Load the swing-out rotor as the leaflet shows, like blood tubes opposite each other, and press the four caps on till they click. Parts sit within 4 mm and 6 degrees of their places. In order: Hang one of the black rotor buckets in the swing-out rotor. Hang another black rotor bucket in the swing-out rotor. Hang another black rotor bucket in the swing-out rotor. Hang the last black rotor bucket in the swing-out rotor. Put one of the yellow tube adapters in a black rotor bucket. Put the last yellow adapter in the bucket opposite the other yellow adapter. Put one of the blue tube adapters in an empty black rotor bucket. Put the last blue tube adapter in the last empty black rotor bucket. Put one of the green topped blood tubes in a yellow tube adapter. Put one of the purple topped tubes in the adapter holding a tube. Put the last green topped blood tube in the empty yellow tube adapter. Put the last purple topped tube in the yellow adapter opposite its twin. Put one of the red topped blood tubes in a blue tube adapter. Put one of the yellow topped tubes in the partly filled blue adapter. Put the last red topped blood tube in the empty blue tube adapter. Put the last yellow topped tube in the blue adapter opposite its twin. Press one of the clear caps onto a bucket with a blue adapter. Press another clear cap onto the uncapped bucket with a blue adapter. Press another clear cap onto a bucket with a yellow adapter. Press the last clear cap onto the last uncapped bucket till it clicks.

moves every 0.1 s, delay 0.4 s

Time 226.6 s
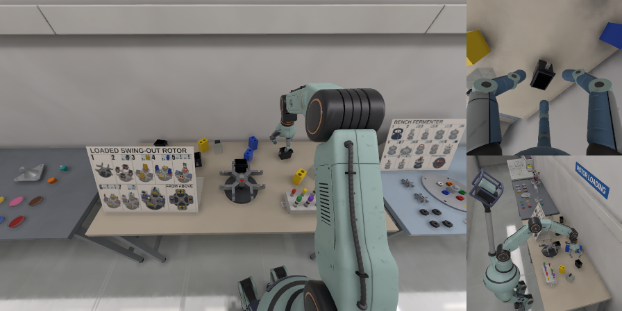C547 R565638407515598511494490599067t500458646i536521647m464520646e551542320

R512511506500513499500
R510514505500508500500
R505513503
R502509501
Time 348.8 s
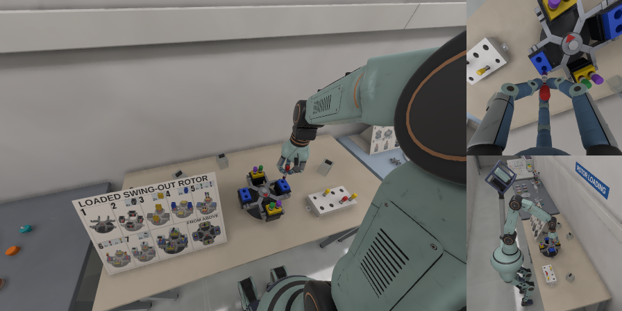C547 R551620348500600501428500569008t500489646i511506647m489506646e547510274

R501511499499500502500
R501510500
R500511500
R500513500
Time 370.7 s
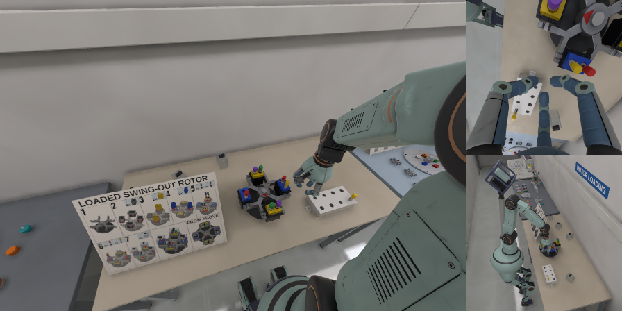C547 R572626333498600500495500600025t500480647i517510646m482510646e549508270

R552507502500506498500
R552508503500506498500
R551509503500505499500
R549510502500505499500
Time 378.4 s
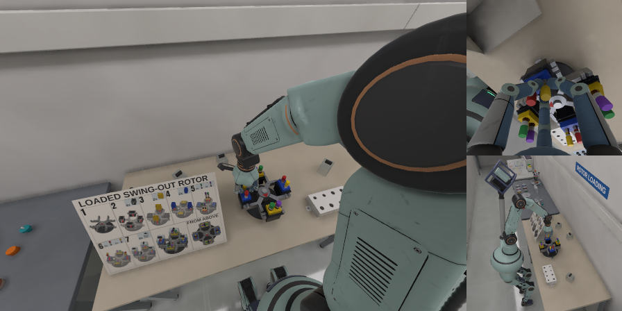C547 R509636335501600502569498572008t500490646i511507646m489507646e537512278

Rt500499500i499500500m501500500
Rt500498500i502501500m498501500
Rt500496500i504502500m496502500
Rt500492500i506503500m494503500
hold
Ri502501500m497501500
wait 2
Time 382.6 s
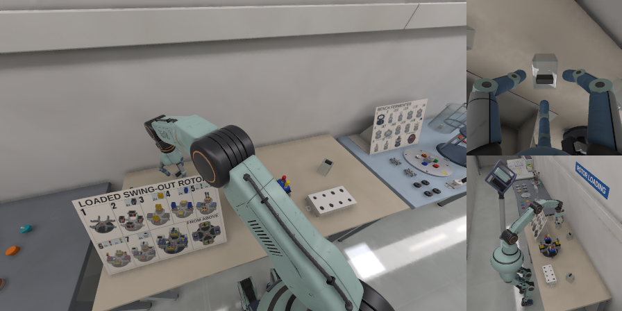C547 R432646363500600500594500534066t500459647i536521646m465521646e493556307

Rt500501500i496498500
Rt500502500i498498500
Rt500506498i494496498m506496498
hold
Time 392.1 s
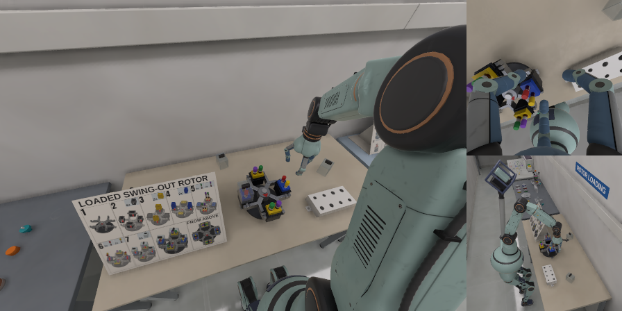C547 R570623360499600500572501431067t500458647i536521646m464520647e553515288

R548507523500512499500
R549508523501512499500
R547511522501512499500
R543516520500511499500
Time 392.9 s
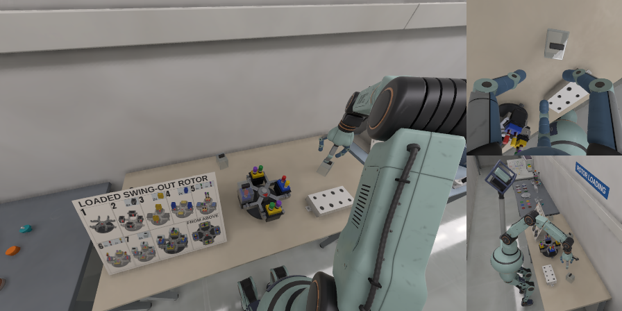C547 R612631380499600499542500409067t500458647i536521646m464520647e574535309

R502516501
R500510500
R499504500500500499500
hold
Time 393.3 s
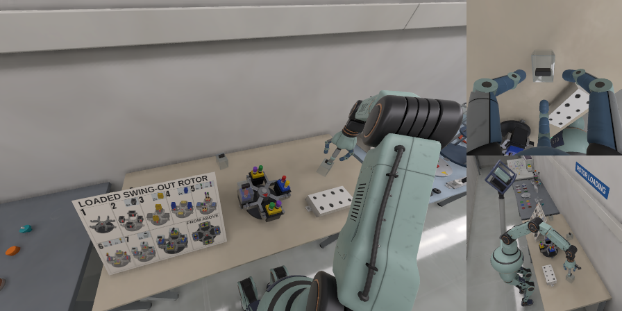C547 R620641383499600500533500406067t500458647i536521646m464520647e580543315

R500500500
hold
hold
R500504503
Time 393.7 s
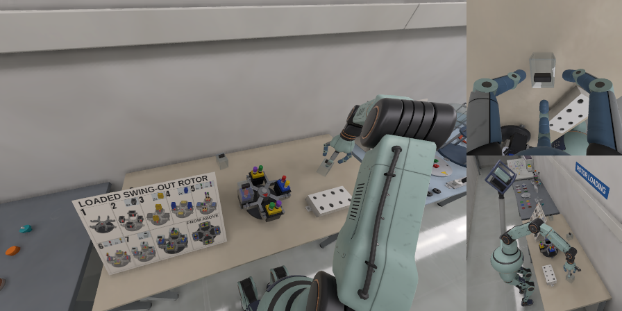C547 R620644383500600500533500406067t500458647i536521646m464520647e580544315

R500510505t500505500i496498500m504498500
R500522503
R500531501t500505500m504498500
R499524500t500505500i496498500m504498500
R500513500t500506500i496498500m504498500
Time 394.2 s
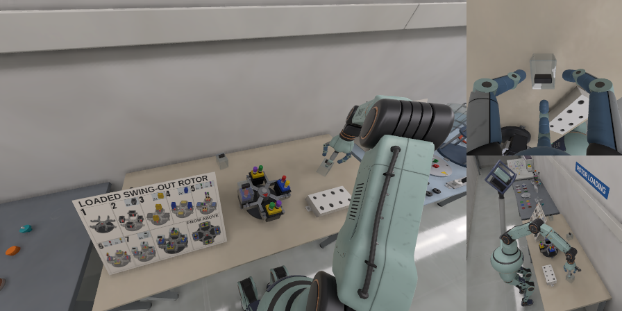C547 R620646384500600500533500406066t500459647i536521646m465520647e581546316

Rt500506500i496498500m501500500
R500502500t500503499m503498499
Rt500505498i494495498m508495498
hold
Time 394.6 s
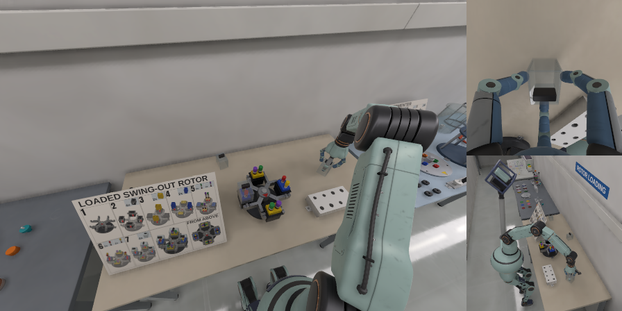C547 R620656385500600500533500406056t500465647i532519646m468518647e582550319

Rm507496498
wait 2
R497491498500497500500
R491480495500494500500
R480473488500490500500
R470473482500487500500
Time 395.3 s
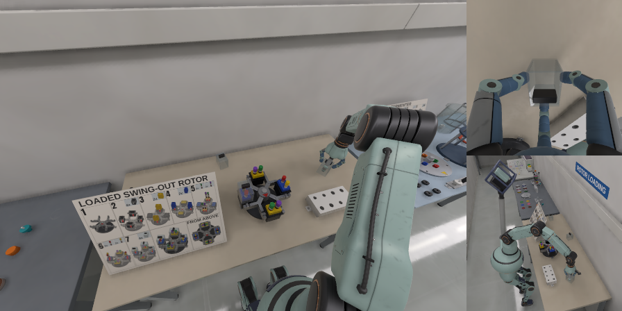C547 R620656385500600500533500406054t500466646i531518646m470518646e582550319

R464473479500485500500
R462474478499484500500
R462475478499484501500
R462476478499484501500
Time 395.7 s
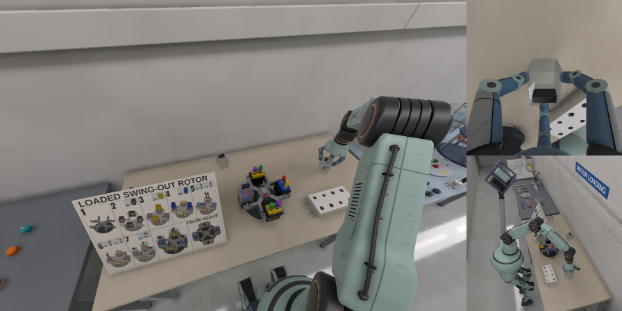C547 R612646380500600501546501411055t500465646i531518646m470518646e576539313

R461475477499483500500
R461475477499483500500
R462475478499484501500
R463476478499484501500
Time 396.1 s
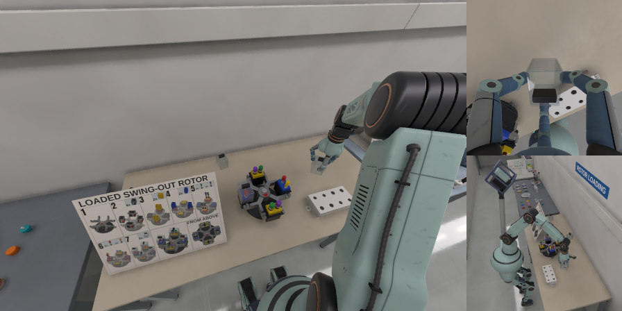C547 R595635370500600501566501425054t500465646i531518646m470518646e565526302

R461476478500484501500
R461476478500484501500
R462477478499484500500
R464479479499485500500
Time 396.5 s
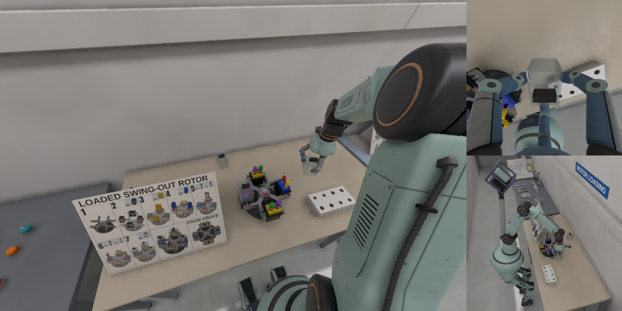C547 R579624360500600500583500444054t500465646i531518646m470518646e555516289

R467483481499487501500
R472489484499489501500
R479498488499493501500
R486505492499497501500
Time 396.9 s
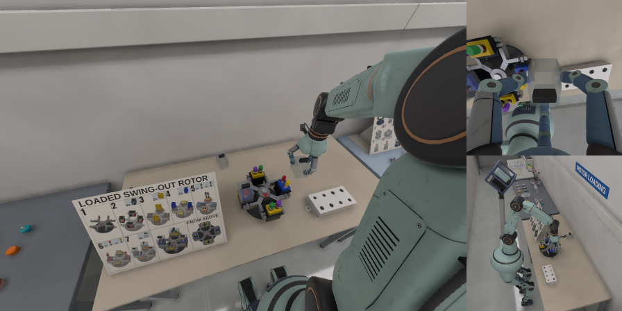C547 R562615350500600501594500465054t500465646i531518646m470518646e548510274

R493507496
R497506499500499500500
R499504500
hold
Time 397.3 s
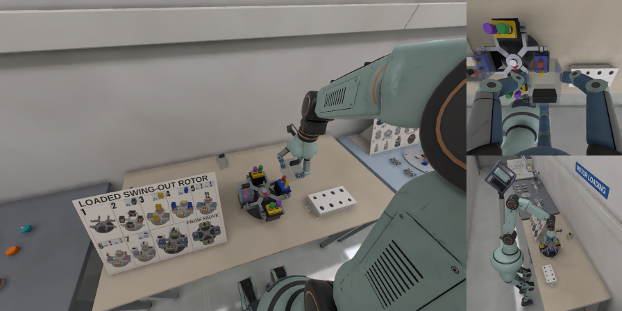C547 R553613344500600500597500476054t500465646i531518646m470518646e547508268

Rm505496499
hold
hold
R501503499501502501500
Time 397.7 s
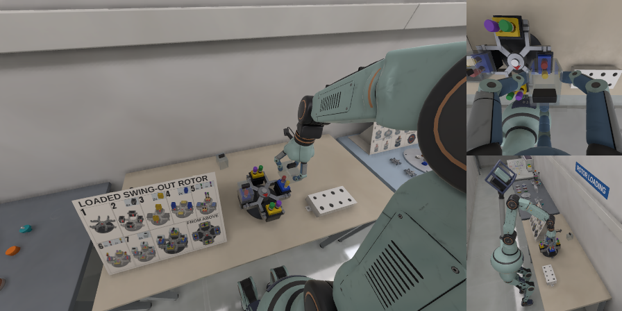C547 R552615344500600500597500477055t500465646i531518646m470518646e546508269

R501506499501503501500
R500511500
R499517500499500498500
R497520501498500495500
R495520502498500493500
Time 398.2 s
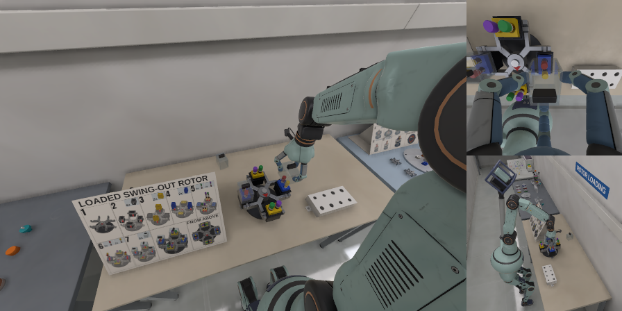C547 R552616344499600501597501474055t500465646i531518646m470517646e547508269

R494517502498500493500
R495514502498500494500
R497510502499500496500
R499507500
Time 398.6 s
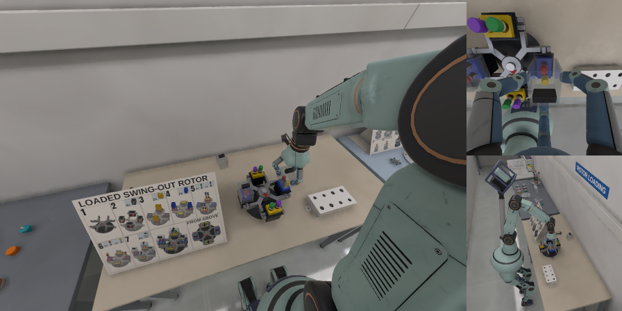C547 R551624344505600498596495474055t500465646i531518646m470517646e546510275

R502504498
R504502497501500501500
R505501498502500504500
R505502498502500507500
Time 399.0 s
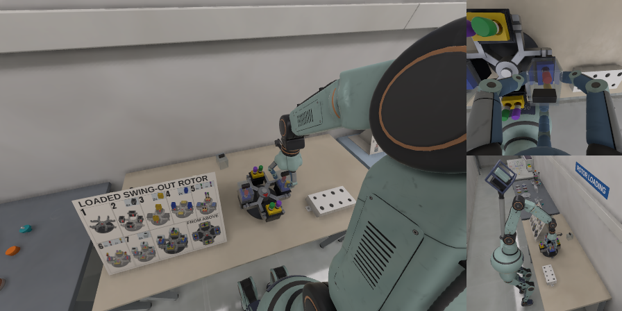C547 R550629344511599496596488474055t500465646i531518646m470517646e545512279

R504503498502500508500
R503503499502500507500
R502503500502500504500
hold
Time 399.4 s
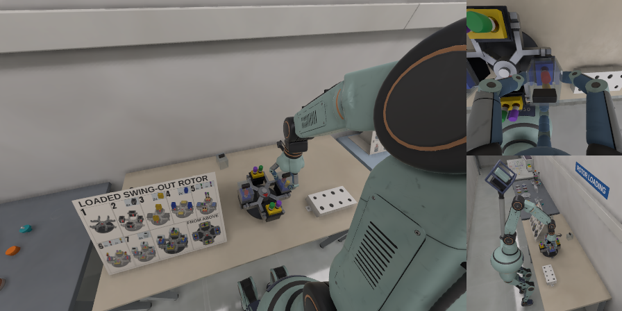C547 R552630344506600499596494474055t500465646i531518646m470517646e546511278

R500503501
R500504500
R500503500
R500502500
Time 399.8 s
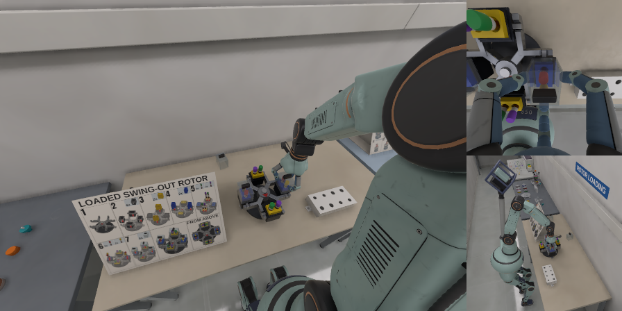C547 R552632343499600501597501474055t500465646i531518646m470517646e547511278

R500498500
R500494500
R500494500
R500495500
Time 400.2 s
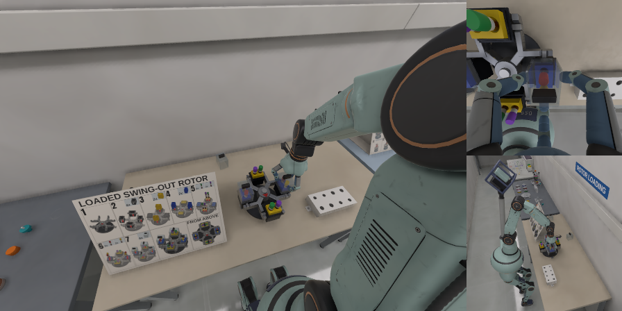C547 R552632344499600501597501474054t500465646i531518646m470517646e547511278

hold
hold
hold
R500501501499499500500
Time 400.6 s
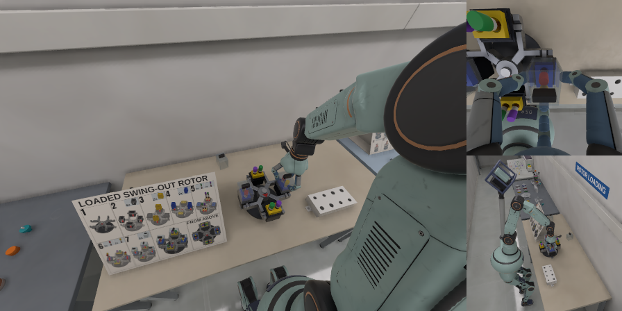C547 R552630343499600501597501474055t500465646i531518646m470517646e547511277

R500502501499498499500
hold
R500501500t500504499i495498499m504497499
Rt500501500i498499500m502499500
Rt500499500i501500500m499501500
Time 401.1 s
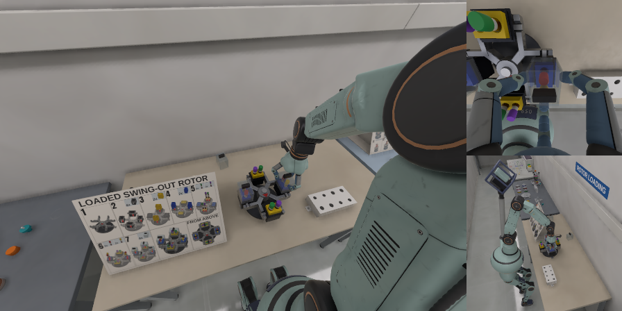C547 R552631344499600500597501475055t500465646i531518646m469517646e547511278

Rt500497500i503501500m497502500
Rt500495500i504502500m496502500
Rm497502500
Ri502501500m498502500
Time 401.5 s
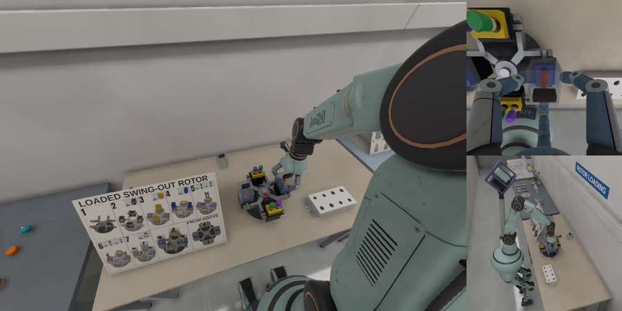C547 R552631344500600500597500476056t500464647i531519646m469517647e547511278

hold
Rm499501500
hold
hold
R500488499
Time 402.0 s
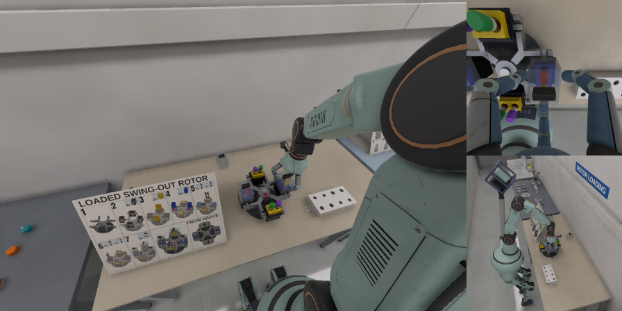C547 R552631344500600500597500476065t500459647i535520646m465520647e547511278

R498474500500499500500t500499500i501501500m499501500
R492465505500493500500
R485464512500487500500
R473475520499483500500
R464490527499482500500
R461503530500482500500
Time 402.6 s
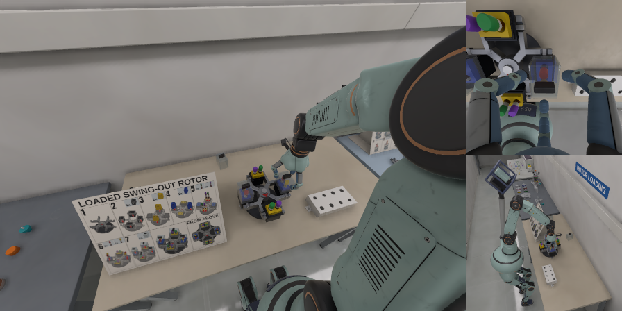C547 R551624344500600500597500478066t500459647i535521646m464521647e546509273

R460509530500482501500
R459512529500482501500
R460513529501482501500
R461512529501482501500
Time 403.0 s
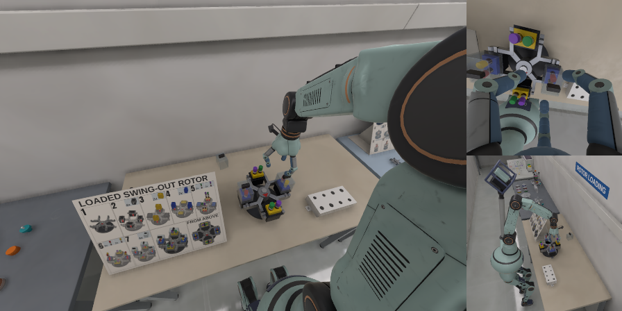C547 R539615353500600500600500503067t500459647i536521646m464521647e544511279

R461512529500482501500
R461513529500482500500
R460513530501481500500
R461513529501482501500
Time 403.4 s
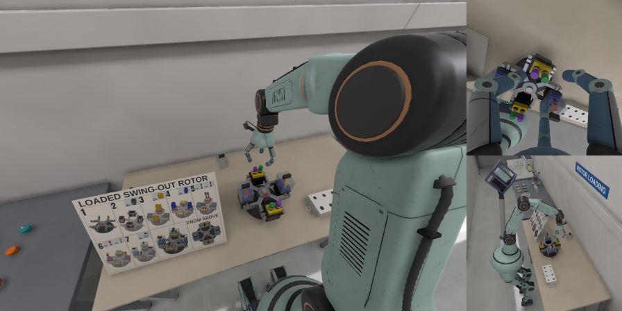C547 R521620366500600499595500530067t500459647i536521646m464521647e538519292

R462513528501482501500
R462516528501482501500
R465518527500483501500
R470521523500484501500
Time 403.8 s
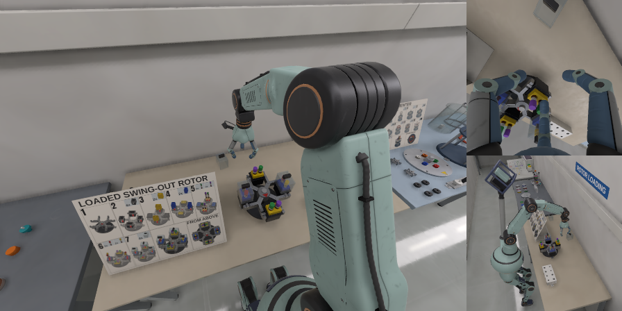C547 R503625378501600499583500556067t500459647i536521646m464521647e529530305

R477523518501487500500
R485523511501491500500
R492521506501495501500
R497514502
